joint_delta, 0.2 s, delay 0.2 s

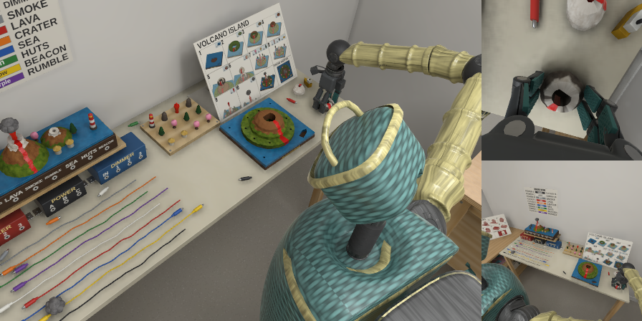R joints 127 64 33 94 105 67 3, 722 -568 25, 0 0 -100, 27 -96 0, 72. Torso joints 578. Base. Camera -184 469 1204, 52 -39 -76, -53 -85 6

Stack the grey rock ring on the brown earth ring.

R544485511535514543525494 B500500500
